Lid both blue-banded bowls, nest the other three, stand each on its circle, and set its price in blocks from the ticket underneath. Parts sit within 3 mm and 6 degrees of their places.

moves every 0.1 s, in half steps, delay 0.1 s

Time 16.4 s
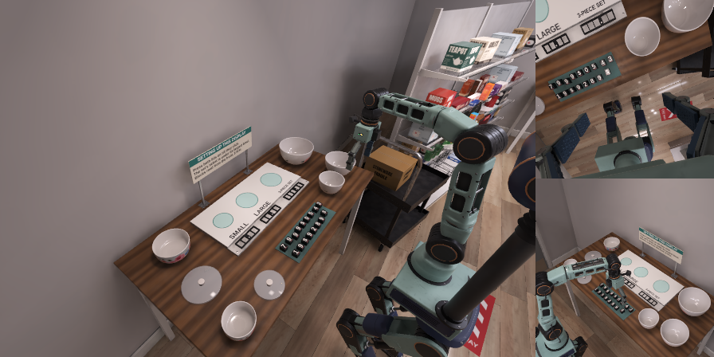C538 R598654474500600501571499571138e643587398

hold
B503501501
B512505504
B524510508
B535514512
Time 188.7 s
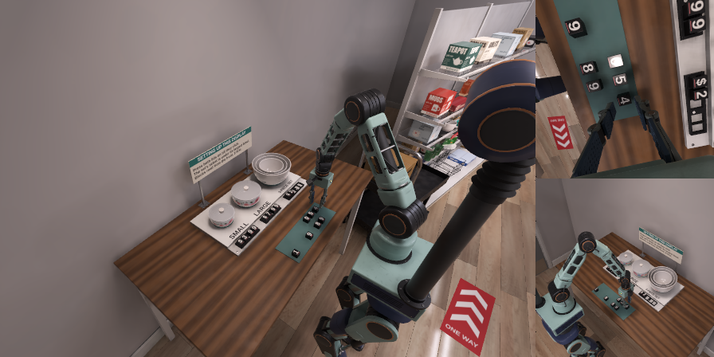C538 R563719482500600501418499557041e573577433

R500516500
R500530500
R500534500
R500532500500500500484
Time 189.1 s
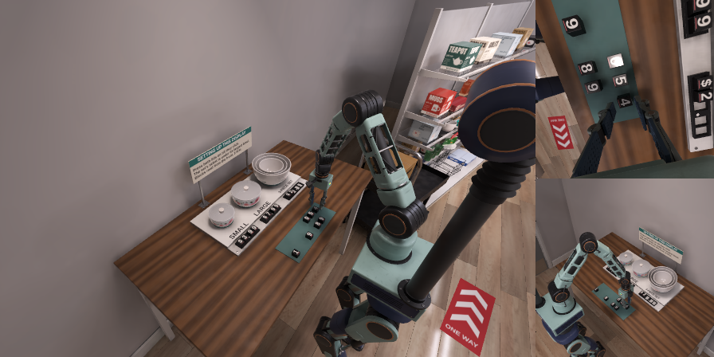C538 R563723482500600501418500557041e572579436

R501520502
R500508500
hold
hold
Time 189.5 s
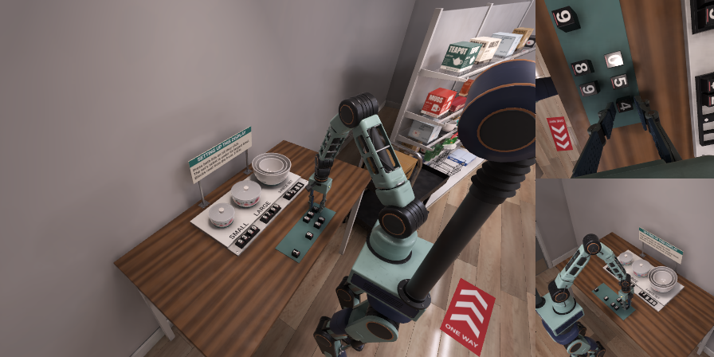C538 R563727482500600501418500557041e571582439

hold
hold
hold
hold
R500476500e497488481
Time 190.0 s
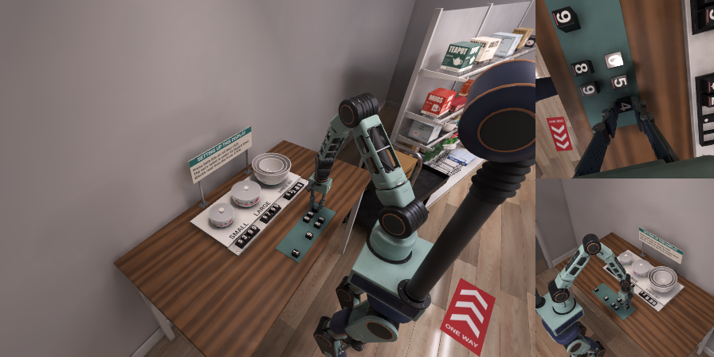C538 R563727482500600501418500557029e571581439

R496452505
R483448522
R468460546
R455476564499502498500
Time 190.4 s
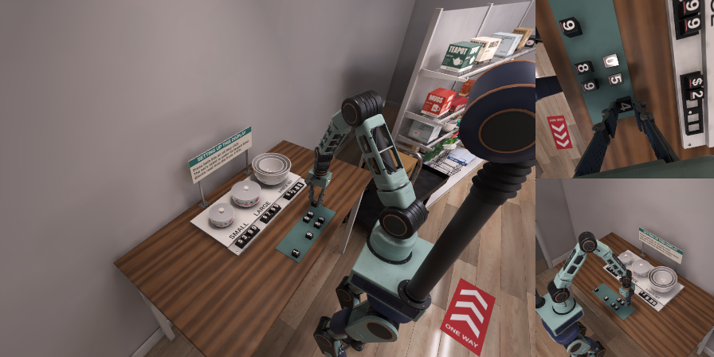C538 R561718485500600501418499557029e572578434

R448490571
R445496575
R445496575501502502500
R446500576e473548531
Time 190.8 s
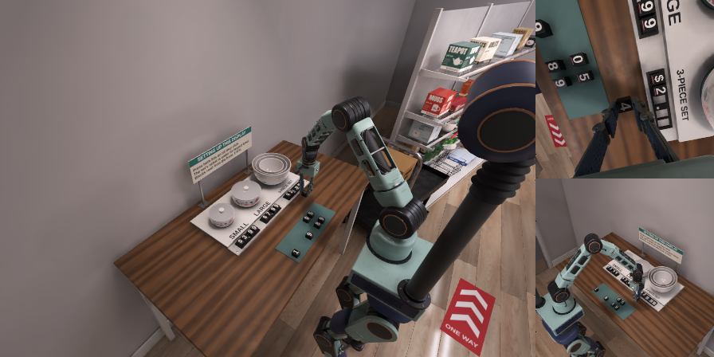C538 R549716501501600500418501558029e566585439

R449504572501502502500
R458512557
R471518540
R484514520
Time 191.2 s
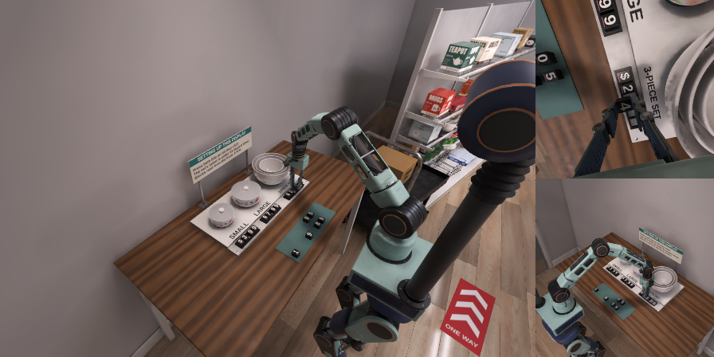C538 R539717515501600500419501559029e561596446

hold
hold
hold
R501516502500502500500
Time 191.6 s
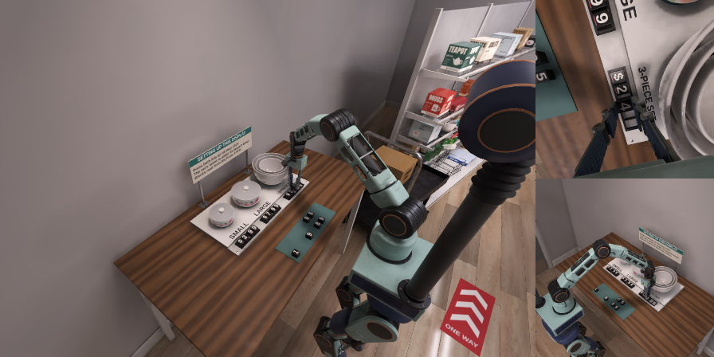C538 R538718516500600501419500559029e560599448

R501532502
R501534502
R500524500
R500512500
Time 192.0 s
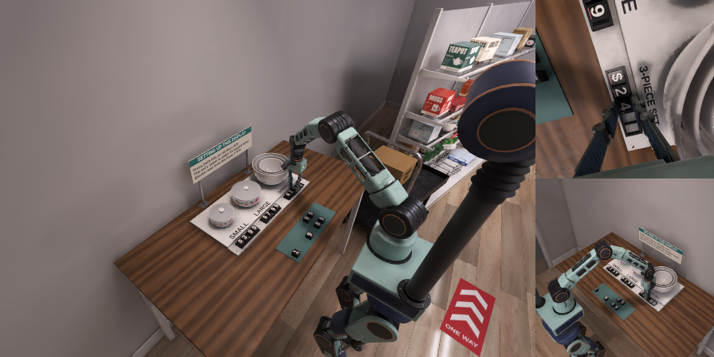C538 R538724517500600500419500559029e559602450

R500504500501500502510
R500502500500500500509
R500502500
R499504498
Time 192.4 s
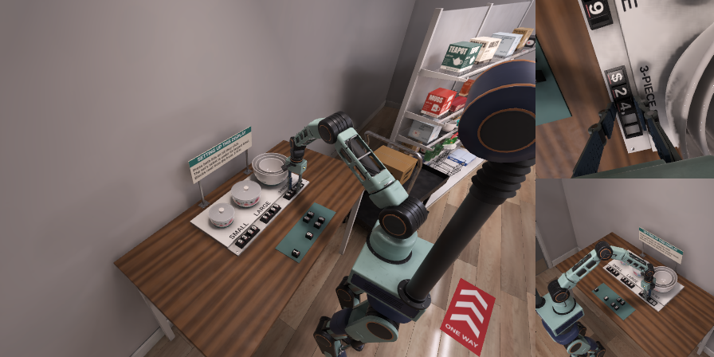C538 R538725517500600500419500559038e559602450

hold
R500500500
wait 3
R500472496
R500448486
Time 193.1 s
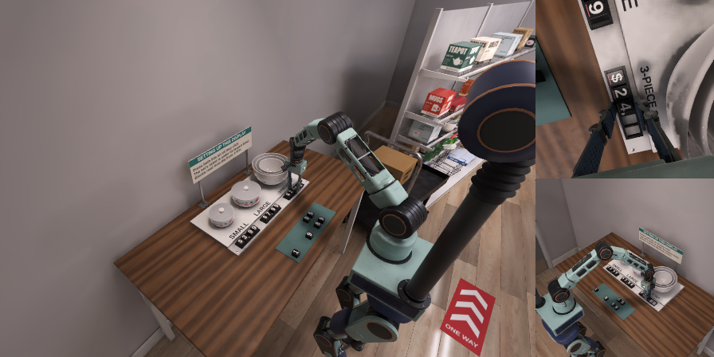C538 R538726517500600500419500559038e559603450

R508456450
R514482413e501440445
R515496396
R517500392
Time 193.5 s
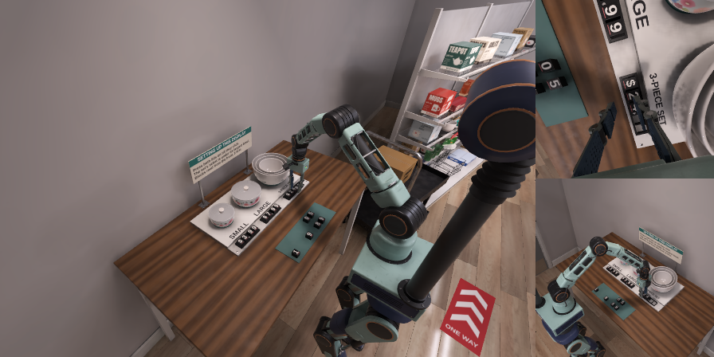C538 R539718506500600501419499559038e561592442

R517502395
R517502395
R516502398
R516502398499498498503
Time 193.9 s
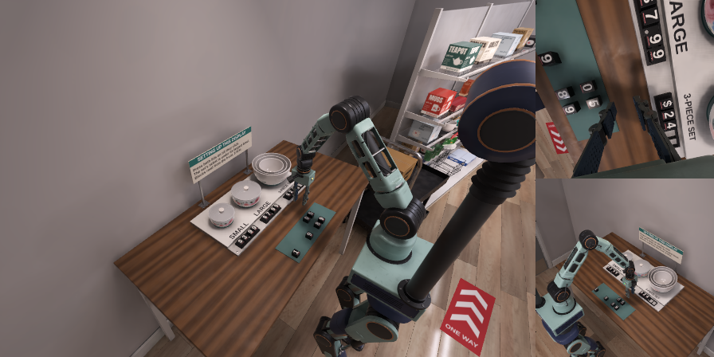C538 R543718482500600501419499559038e563581430

R517504395
R517504395e510472451
R517502395e510474451
R515502396e511476453
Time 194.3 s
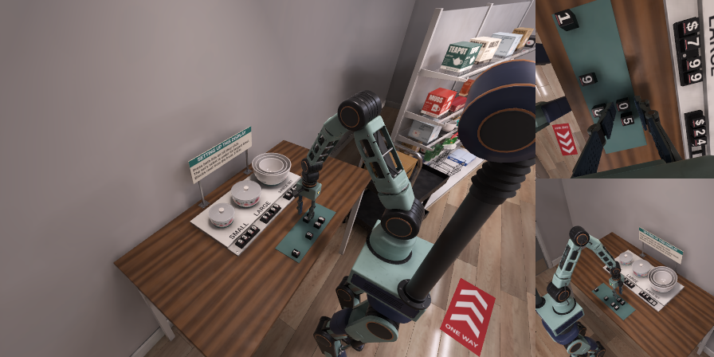C538 R547719460500600501419499558041e566573419

R513502416e510484463
R510502437e507488474
R505502466498500501500e504494488
hold
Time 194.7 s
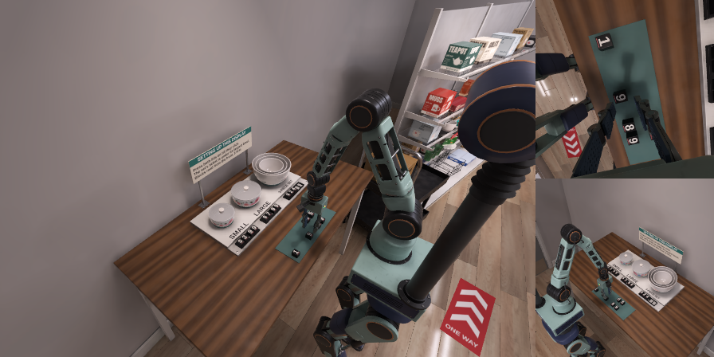C538 R550719441500600501419499558041e568569411

R500500500
hold
R500502500
R500516500
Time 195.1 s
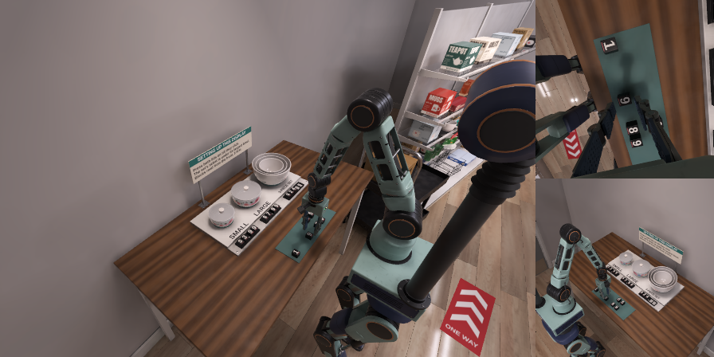C538 R550720439499600501419499558041e568569410

R500530500
R498534501
R498530501500502500484
R500518500
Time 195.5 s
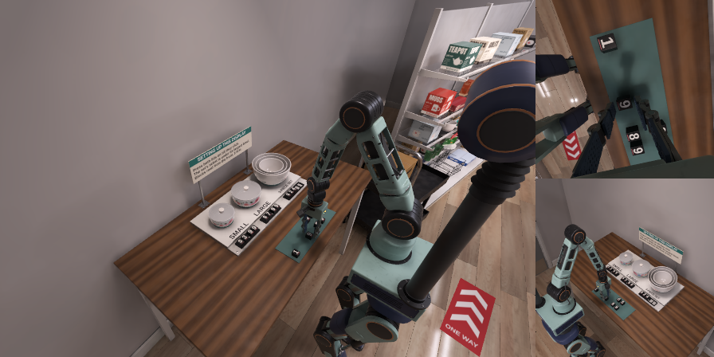C538 R550726439500600501419499559041e565572415

R500508500
hold
hold
hold
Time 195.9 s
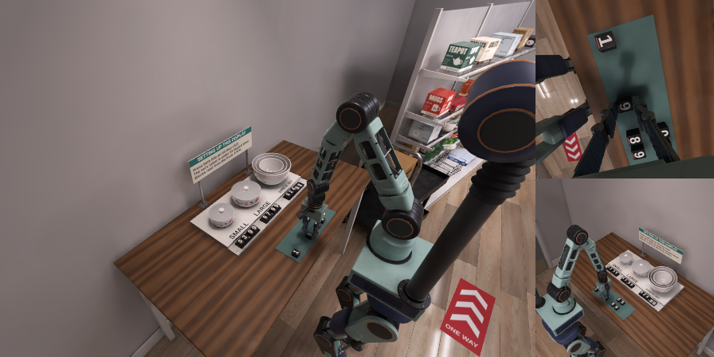C538 R550728439500600501419499559029e563574417

hold
hold
R500500500500500500496
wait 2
R500470500
R498444508
R498448539
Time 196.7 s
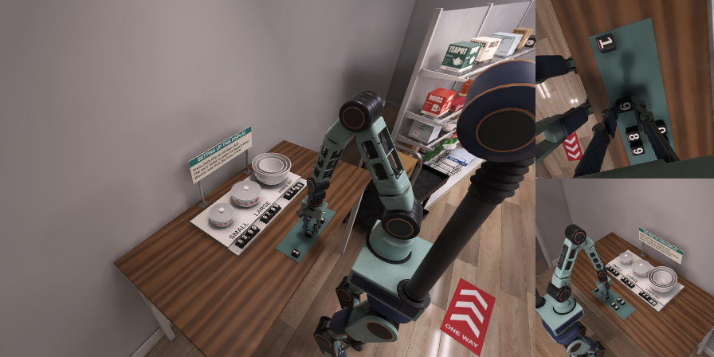C538 R550723439499600501419499559029e565572415

R495466574
R493484597
R493494601e484522543
R492498604e484526546
